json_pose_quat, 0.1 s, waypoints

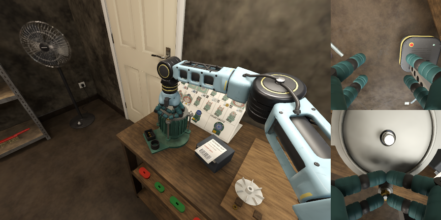R 591 -193 173, 0 -2 -100, -58 -82 2, 0, tips 19 -6 108, 19 7 108, -19 9 109, -19 -11 109. L 303 401 241, 0 0 -100, 0 -100 0, 56, tips 19 36 131, 19 -36 131, -19 -37 131, -19 36 131. Base. Head -18 37. Camera 136 -25 574, 76 -25 -60, -31 -95 0
{"right": {"position": [0.591, -0.193, 0.173], "rotation": [0.010, 0.953, -0.303, 0.005], "gripper": 0.000, "thumb": [0.019, -0.006, 0.108], "index": [0.019, 0.007, 0.108], "middle": [-0.019, 0.009, 0.109], "ring": [-0.019, -0.011, 0.109]}, "left": {"position": [0.303, 0.401, 0.241], "rotation": [0.002, 1.000, 0.001, 0.001], "gripper": 0.056, "thumb": [0.019, 0.036, 0.131], "index": [0.019, -0.036, 0.131], "middle": [-0.019, -0.037, 0.131], "ring": [-0.019, 0.036, 0.131]}, "base": [0.000, 0.000, 0.000], "head": [-0.312, 0.640]}

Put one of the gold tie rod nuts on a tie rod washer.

{"right": {"rotation": [0.010, 0.953, -0.302, 0.005], "gripper": 0.004, "thumb": [0.019, -0.011, 0.108], "index": [0.019, 0.011, 0.108], "middle": [-0.019, 0.011, 0.108], "ring": [-0.019, -0.012, 0.108]}, "left": {"rotation": [0.003, 1.000, 0.001, 0.001], "index": [0.019, -0.037, 0.131]}, "head": [-0.323, 0.640]}
